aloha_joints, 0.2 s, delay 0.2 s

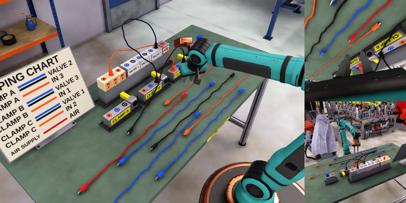R joints -7 -20 120 -16 60 39, 531 2 141, 37 -19 -91, 46 89 0, 28. Base. Camera -70 816 908, 53 -51 -67, -70 -72 0
[-0.116, -0.346, 2.090, -0.273, 1.048, 0.687, 0.25, 0.000, 0.000, 0.000]

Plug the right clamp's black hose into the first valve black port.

[-0.283, -0.235, 2.001, -0.136, 1.294, 1.054, 0.25, 0.000, 0.000, 0.000]
